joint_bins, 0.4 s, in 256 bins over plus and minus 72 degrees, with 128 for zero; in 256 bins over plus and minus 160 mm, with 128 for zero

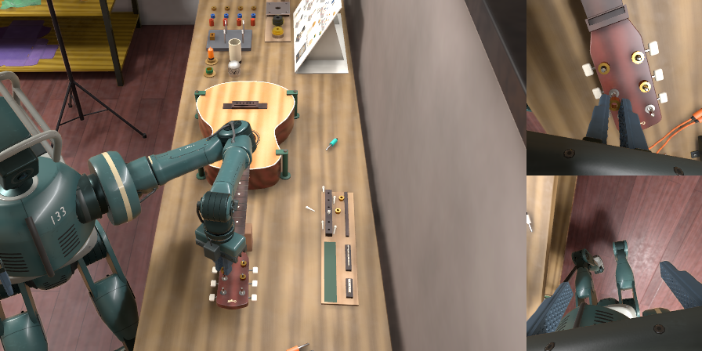R joints 155 34 -111 99 -36 102 -120, 324 -140 1132, 0 0 -100, 0 -100 0, 110. L joints -32 100 50 121 -73 101 158, 338 363 931, 0 0 -100, 88 48 0, 13. Torso joints 249. Base. Camera 1218 14 2132, -64 34 -69, 48 88 -2

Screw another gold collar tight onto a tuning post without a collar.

128 128 128 128 128 128 128 255 127 128 127 129 127 126 128 18 128 128 128 128
